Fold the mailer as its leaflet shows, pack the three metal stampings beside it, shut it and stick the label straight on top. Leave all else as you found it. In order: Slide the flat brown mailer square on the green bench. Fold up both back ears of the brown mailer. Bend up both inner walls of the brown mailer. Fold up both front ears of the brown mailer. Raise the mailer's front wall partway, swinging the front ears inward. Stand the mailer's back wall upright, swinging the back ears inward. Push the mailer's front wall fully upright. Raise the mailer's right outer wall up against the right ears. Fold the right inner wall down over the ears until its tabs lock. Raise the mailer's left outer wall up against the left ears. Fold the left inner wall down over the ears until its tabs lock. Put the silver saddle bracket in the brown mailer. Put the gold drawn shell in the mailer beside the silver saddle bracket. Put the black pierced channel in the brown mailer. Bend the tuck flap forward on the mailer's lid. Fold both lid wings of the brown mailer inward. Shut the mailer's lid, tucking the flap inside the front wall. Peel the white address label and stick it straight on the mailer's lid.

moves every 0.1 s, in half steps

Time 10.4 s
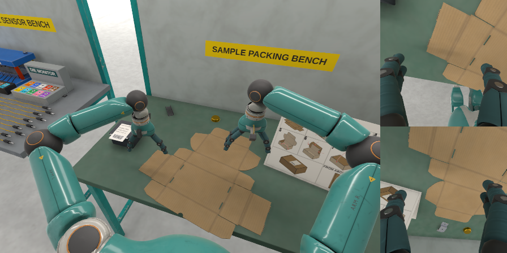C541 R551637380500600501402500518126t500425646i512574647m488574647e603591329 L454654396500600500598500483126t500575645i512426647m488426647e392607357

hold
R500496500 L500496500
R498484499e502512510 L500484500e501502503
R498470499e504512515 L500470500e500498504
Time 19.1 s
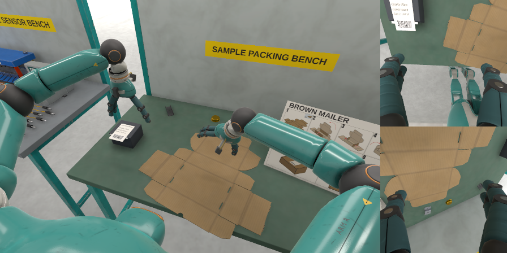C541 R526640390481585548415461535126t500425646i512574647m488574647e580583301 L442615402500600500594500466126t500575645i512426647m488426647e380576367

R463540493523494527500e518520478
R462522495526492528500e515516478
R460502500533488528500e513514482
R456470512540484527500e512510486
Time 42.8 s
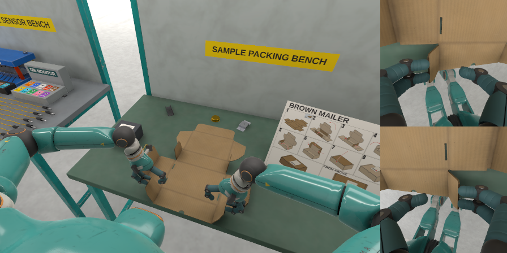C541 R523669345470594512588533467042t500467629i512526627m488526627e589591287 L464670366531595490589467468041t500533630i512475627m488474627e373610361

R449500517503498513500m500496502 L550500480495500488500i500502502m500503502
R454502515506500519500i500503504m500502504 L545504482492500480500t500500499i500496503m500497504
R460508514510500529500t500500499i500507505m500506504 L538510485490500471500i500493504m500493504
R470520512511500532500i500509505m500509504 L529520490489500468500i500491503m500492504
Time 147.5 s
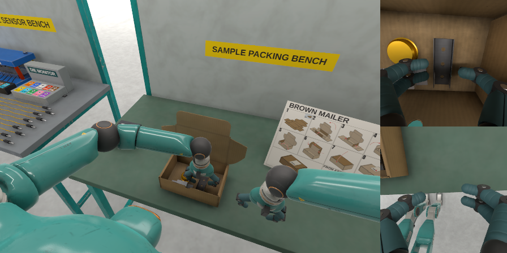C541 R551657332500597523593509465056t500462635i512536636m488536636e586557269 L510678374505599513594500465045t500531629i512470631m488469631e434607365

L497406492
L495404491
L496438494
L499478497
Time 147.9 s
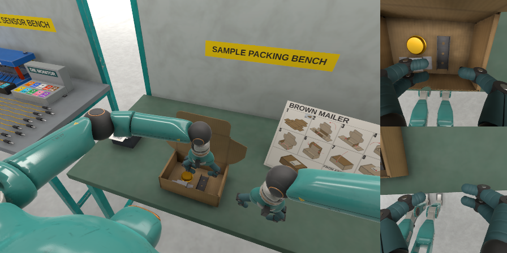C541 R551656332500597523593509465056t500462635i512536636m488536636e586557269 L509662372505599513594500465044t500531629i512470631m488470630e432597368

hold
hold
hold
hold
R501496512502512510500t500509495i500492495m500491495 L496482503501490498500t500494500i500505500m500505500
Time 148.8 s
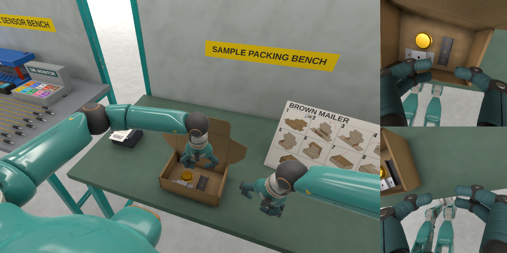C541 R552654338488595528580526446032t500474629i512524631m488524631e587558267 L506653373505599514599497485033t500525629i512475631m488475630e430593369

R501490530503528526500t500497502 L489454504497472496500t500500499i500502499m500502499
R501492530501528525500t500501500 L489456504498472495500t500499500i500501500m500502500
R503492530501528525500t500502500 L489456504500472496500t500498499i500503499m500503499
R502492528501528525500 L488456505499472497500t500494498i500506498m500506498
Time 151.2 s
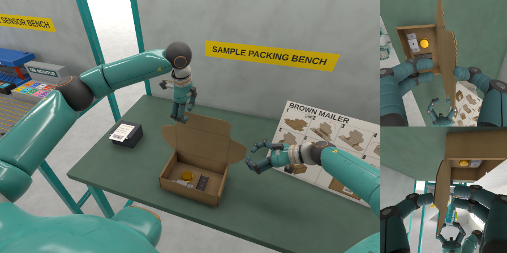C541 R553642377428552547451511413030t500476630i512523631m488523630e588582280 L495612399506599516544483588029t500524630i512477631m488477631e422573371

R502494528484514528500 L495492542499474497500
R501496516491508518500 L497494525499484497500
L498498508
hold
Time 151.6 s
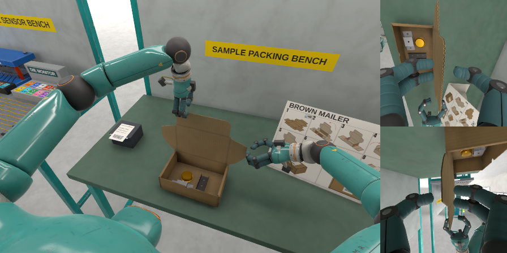C541 R554641379425547547447500415030t500476630i512523631m488523630e586586284 L495611403506599516534483592029t500524630i512477631m488477631e423572371

R500500500500500500500
hold
hold
hold
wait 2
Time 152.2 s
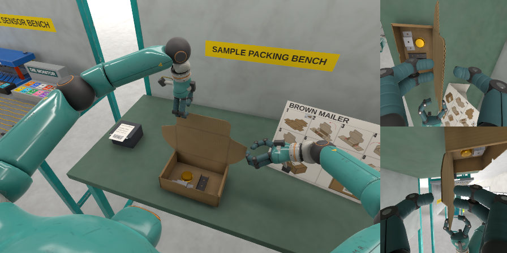C541 R554641379425547547447500416030t500476630i512523631m488523630e586586284 L495611403506598516535483592029t500524630i512477631m488477631e423572371

hold
R502500501
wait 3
R481512511502498505500 L500520500495500502500t500498500i500501500m500501500
R465522521506496510500t500504498i500496499m500496499 L499540502488502505500t500494498i500504499m500504499
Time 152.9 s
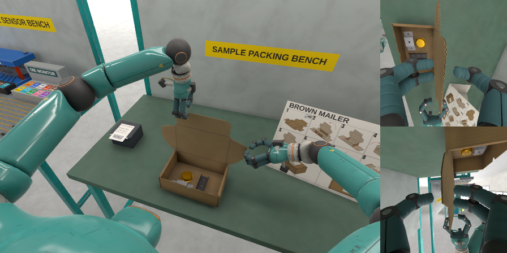C541 R551642381424544547447500415030t500476629i512523631m488523630e586587285 L495613403506599514535485593028t500523630i512478631m488478630e423573371

R458528526507494512500t500503500i500497500m500497500 L500552504486504506500t500498500i500501500m500501500
R463522524507494512500t500503499i500497499m500497499 L499546502488502505500t500494497i500504498m500504498
R475514514t500508496i500493497m500493497 L500528500t500500501i500501501m500502501
Rt500500499i500499500m500499500 Lt500498499i500503499m500503499
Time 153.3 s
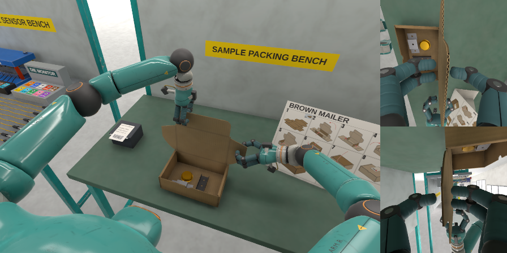C541 R545647385419537546450500413018t500482627i512518629m488517629e582595290 L495621403502600507536493593021t500519628i512481630m488481630e426578370

Rt500504499i500496499m500496499 Lt500502501i500500501m500500501
Rt500497502i500501501m500501501 Lt500498499i500502499m500502499
Rt500504499i500496499m500496499 Lt500499501i500502501m500502501
Rt500503502i500497502m500497502 Lt500496501i500504501m500504501
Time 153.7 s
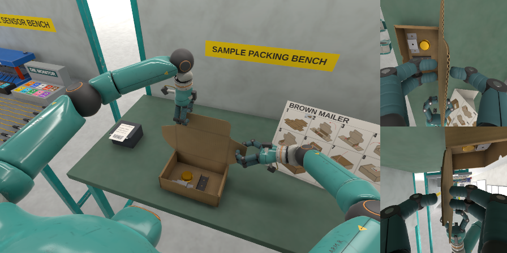C541 R545646385420537546450500413016t500483627i512516629m488516629e582595290 L495621403502600507536493593018t500518629i512483630m488483630e426577370

R500500500 Li500504501m500504501
Rt500503502i500497501m500497501 Lt500496500i500505500m500505500
Rt500503501i500495500m500495500 Lt500497500i500505500m500505500
Rt500504500i500495500m500495500 Lt500497500i500505500m500505500
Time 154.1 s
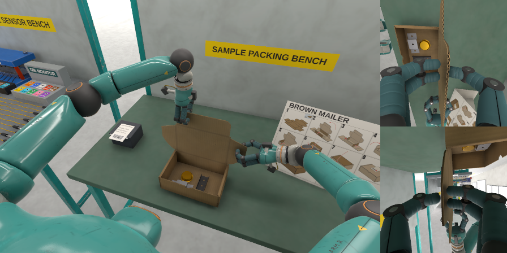C541 R545646385420538546450500413007t500487630i512512630m488512630e582595290 L495621403502600507536493593009t500514629i512488631m488488631e426577370

Rt500504500i500495500m500495500 Lt500497500i500505500m500505500
Rt500504500i500495500m500495500 Lt500496500i500505500m500505500
Rt500504500i500495500m500501500 Lt500496500i500505500m500505500
Rt500501499i500499499m500498499 Lt500496500i500505500m500505500
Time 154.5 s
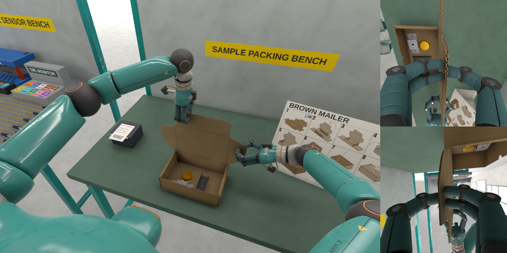C541 R545646385420538546450500413001t500490630i512507631m488509631e582595290 L494621403502600507536493593001t500511630i512493631m488493631e426577370

Rt500506495i500495496m500493496 Lt500497497i500503497m500503497
Rt500512490i500490492m500488493 Lt500491493i500508494m500507494
Rt500514489i500488492m500487492 Lt500486488i500512491m500511491
Lm500511493
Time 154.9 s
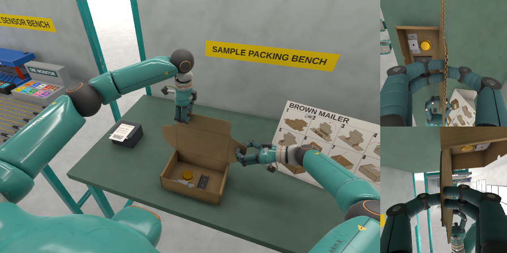C541 R545646385419537546450500413000t500492628i512507630m488507630e582595290 L495621403502600507536493593000t500509628i512494630m488494630e426578370

Rt500513491i500488493m500488493 Lt500486490i500513492m500512493
R502500501500500500500 Lt500486491i500512493
hold
hold
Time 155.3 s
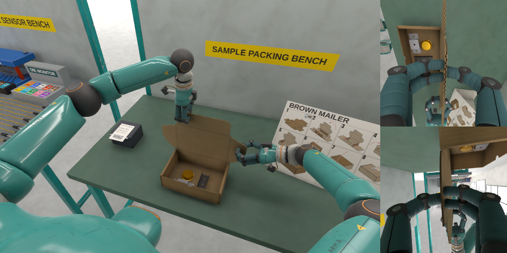C541 R545646385419537546451500413000t500492628i512507630m488507630e582595291 L495621403502600507536493593000t500509629i512494630m488494630e426578370

R501500498 L497502501514502494500
L498502499529502487500
L496504496536500486500
L496504494537500485500
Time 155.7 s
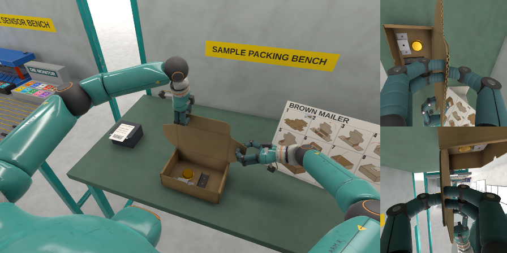C541 R545646385419537546451500413000t500492628i512506630m488507630e582595291 L494622403510596527536472589000t500509629i512494630m488494630e418578372

L498506495537500485500
L496506494537500485500
L495508491537498485500
L495510488537498485500
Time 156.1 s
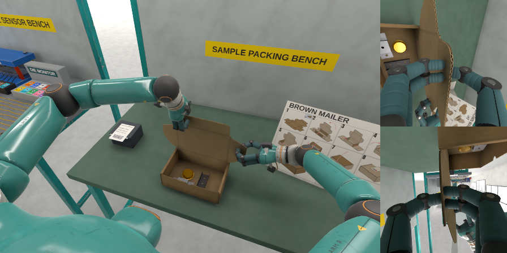C541 R545646385419537546451500413000t500492628i512506630m488507630e582595291 L494622402520584551530445578000t500511630i512494630m488494630e409580374

L492512485536500486500t500484488m500512493
L492516480536500486500
L489524477536500486500
L488530474533500487500
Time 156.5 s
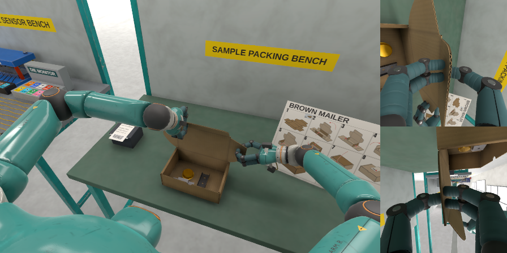C541 R545646385419537546451500413000t500492629i512506630m488508630e582595291 L492624398528566570524425561000t500510629i512495630m488495630e404584374

L490538475522500491500
L492542480514500494500
L492546485508500497500
L493554488
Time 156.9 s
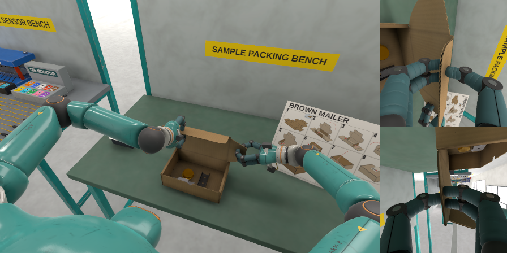C541 R545647385419537546451500413000t500492629i512506630m488508631e582596291 L491630394531556577520417552000t500511629i512494631m488494631e403590374

L493556488502500501500
L492552485503500499500t500487493i500510494m500510494
Rm500486491 L492544485t500495499i500505497m500505497
L493534488499498502500t500501501i500502498m500502498
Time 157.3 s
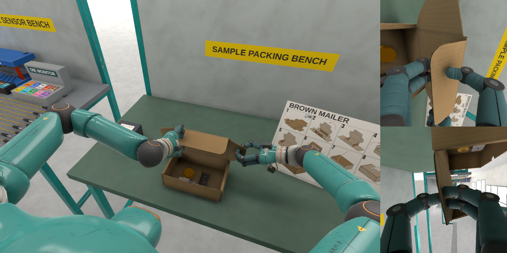C541 R545647385419537546451500413000t500491629i512505630m488509631e582596290 L490637391532553579519415549005t500512627i512490634m488490635e403596373

L496522496496498503500t500502502i500501497m500501497
L496510500494500504500t500501502i500502497m500502497
L496490503t500501502i500501497m500501497
L498472504492500503500t500505502i500493497m500493497
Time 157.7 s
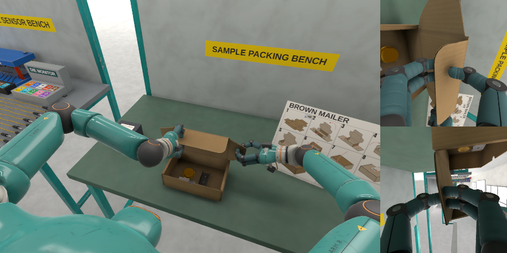C541 R545646385419537546451501413000t500491629i512505630m488509631e582596291 L490637391531554578520416550009t500516628i512490633m488490633e404596373

L499454502492500503500t500513501i500485497m500485496
L497438496490500502500t500514500m500486498
L488430488486502502500t500512500i500492500m500492500e485448499
L478430485481504497500t500504500e468448498
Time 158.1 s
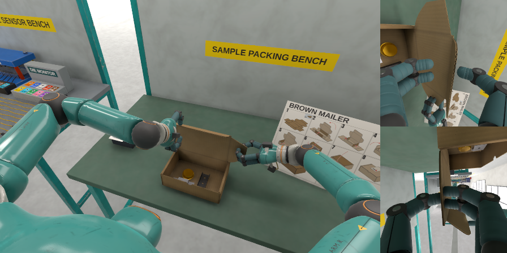C541 R545646385419537546451500413000t500491629i512506630m488506630e582595290 L488622389531562572522421558037t500531629i512477630m488477630e402587374

L462456497479506488500t500497500
L446490509477508480500t500493500
L438502516476510472500
L437506518476510472500
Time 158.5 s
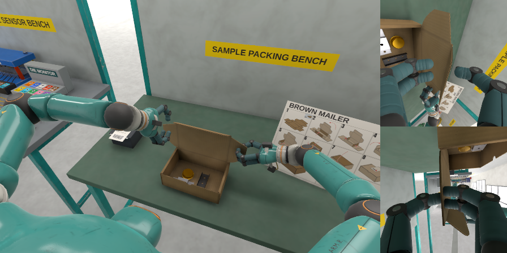C541 R545646385419538546451500413000t500491629i512506630m488506630e582595290 L477620391545567559514430570031t500525629i512477631m488477631e381585371

L438508516475510474500
L440508517473510473500e390488443
L444508519472510475500
L449510522472510475500
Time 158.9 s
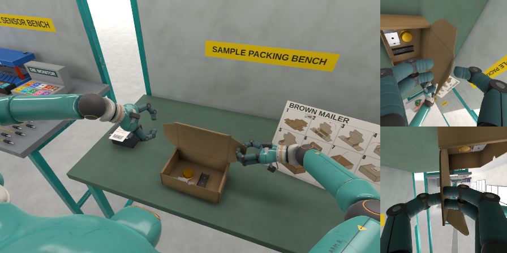C541 R545646385419537546451500413000t500491629i512506630m488506630e582595291 L466621394559568544508441581030t500524629i512477631m488477631e358583360

L460518523471510477500
L467522526471510477500
L477526529470512479500
L486532533469512478500
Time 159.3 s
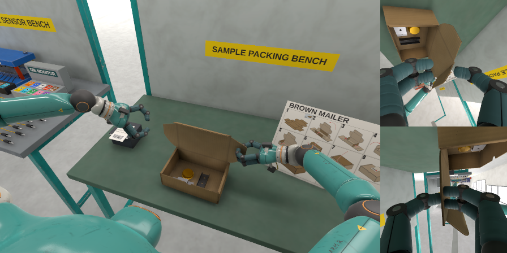C541 R545646385419538546451500413000t500491629i512506630m488506630e582595291 L459626399574563522506461592030t500524629i512477631m488477631e349584353

L498536535468510480500
L505540536469510480500
L511544537469512482500
L516548539468514484500
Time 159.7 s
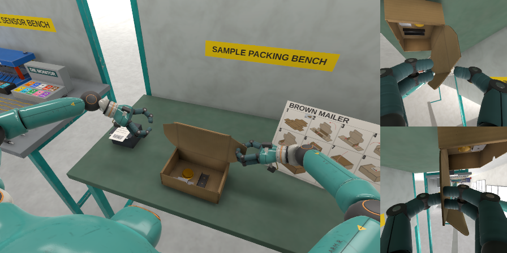C541 R545646385419538546451500413000t500491629i512506630m488506630e582595291 L460635407584555501510483598030t500524629i512477631m488477631e354597357

L518548540467514486500
L518544536469512487500
L512526521482506491500
L503510508495502497500
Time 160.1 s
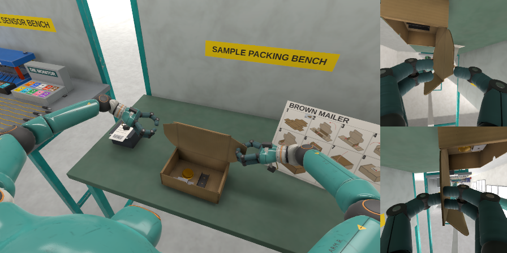C541 R545646385419538546451500413000t500491629i512506630m488506630e582595291 L464642413587547485517500599030t500524629i512477631m488477631e367609362

hold
hold
hold
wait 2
L499502502
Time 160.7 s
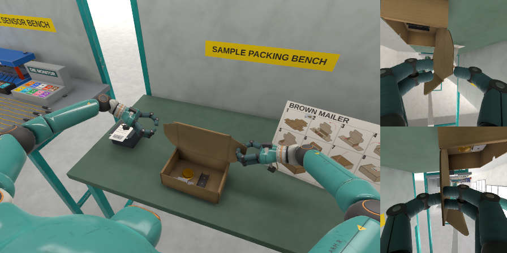C541 R545646385419538546451500413000t500491629i512506630m488506630e582595291 L463642413587547485517500599030t500524629i512477631m488477631e367609362

hold
hold
hold
L515506501497502496500t500497500i500504500m500504500
L532514502497506492500
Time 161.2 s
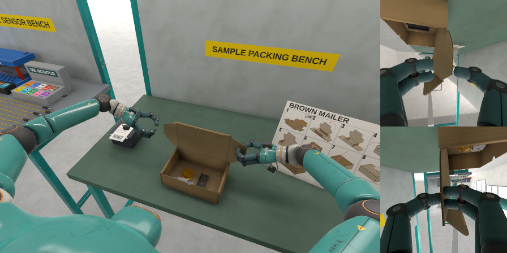C541 R545646385419538546451500413000t500491629i512506630m488506630e582595291 L464642413587546485517500598029t500524630i512477631m488477631e369610362

L541518502498506490500t500497500m500504500
L538516503498506490500t500500499m500501499
L537516502498506490500t500496498i500504498m500504498
L536514504499506493500t500500499i500501500m500501500
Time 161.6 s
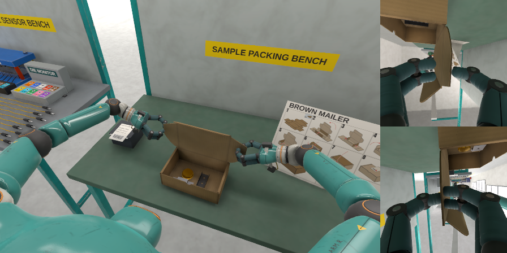C541 R545646385419538546451500413000t500491629i512506630m488506630e582595291 L472645413589540480522500598024t500522629i512481630m488481630e378615364

L524510501500504496500t500497499i500503499m500504499
Lt500500501i500499501m500499501
hold
L497500501t500497501i500503501m500503501
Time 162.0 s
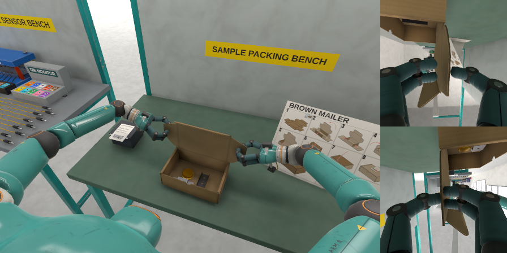C541 R545646385419538546451500413000t500491629i512506630m488506630e582595291 L476647413590537478524500597020t500520629i512482630m488483630e382617365

Lt500495501i500504501
Li500505500m500505500
Lt500496500i500505500m500505500
Lt500497500i500505500m500505500
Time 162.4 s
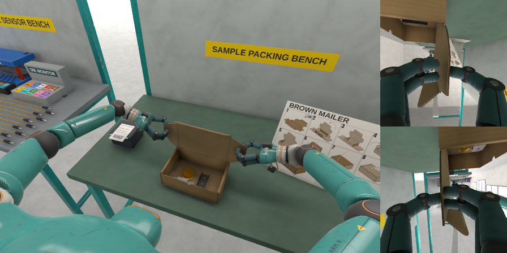C541 R545646385419538546451500413000t500491629i512506630m488506630e582595291 L476647413590537478524500597011t500515630i512487631m488487631e382616365

Lt500497500i500505500m500505500
Lt500496500i500505500m500505500
Lt500496500i500505500m500505500
Lt500501500i500503500m500502500
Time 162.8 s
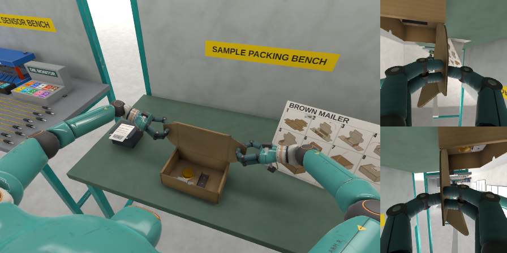C541 R545646385419538546451500413000t500491629i512506630m488506630e582595291 L476647414590537478524500597002t500511630i512492631m488492631e382616365

Lt500497497i500503498m500503498
Lt500491493i500506495m500507495
Lt500485489i500510492m500511492
hold
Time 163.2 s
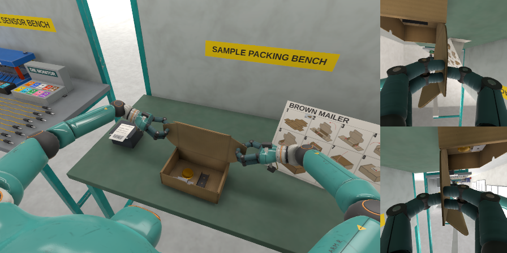C541 R545646385419537546451500413000t500491629i512506630m488506630e582595291 L476647413590537478524500597000t500510628i512494629m488494630e382617365

Lt500486491i500512493m500512493
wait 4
L499498502
hold
hold
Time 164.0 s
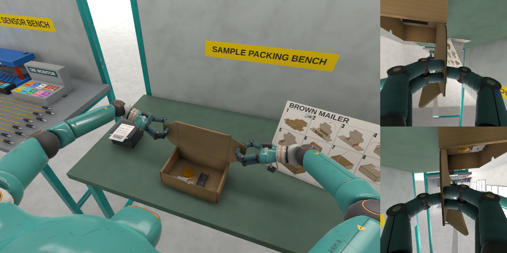C541 R545646385419537546451500413000t500491629i512506630m488506630e582595291 L476647414590537478524500597000t500509628i512494630m488494630e382616365

hold
R502500501504514504500 L498498499499486493500
R502500501508528511500 L497498496498476486500
R501500498511534514500 L495500493497472483500
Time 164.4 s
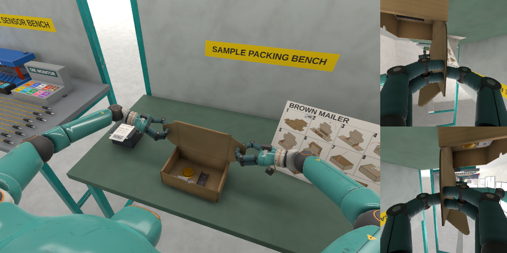C541 R545646386424532557440500420000t500491629i512506630m488506631e584596286 L476647413594531487514500599000t500509628i512494630m488494631e377619363

R501500498513536515500i500489494e523522444 L496498494498470481500t500487491m500513491
R497502496512538512500 L496500494500468482500
R496500494512538512500 L495500491502466483500
R495500488513538511500 L495498487502464483500
